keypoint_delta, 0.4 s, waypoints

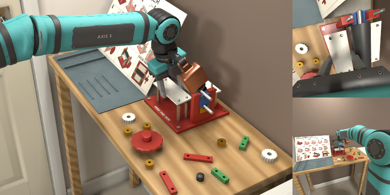R 78 748 1123, 17 98 9, 85 -19 49, 55. Base. Camera 837, 0 57 82, 100 0 0

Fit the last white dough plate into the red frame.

R500508500509499506490503495 B500500500
